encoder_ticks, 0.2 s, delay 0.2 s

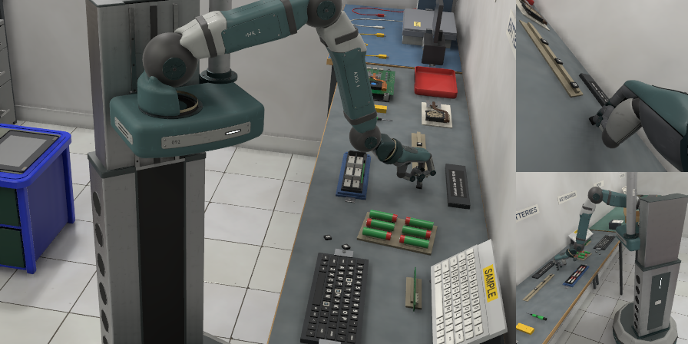R joints -77 65 97 -39 0, 191 634 16, 8 34 -94, 21 91 35, 0, tips 21 44 80, 18 45 123, 6 44 74. Torso joints 724. Base. Camera 1456 -560 922, -77 43 -47, 47 88 4
1172,2787,3151,1601,2049,0,21,44,80,18,45,123,6,44,74,724,0,0,2048

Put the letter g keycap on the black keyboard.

1181,2778,3196,1566,2048,0,22,45,80,17,46,124,6,44,74,724,0,0,2048
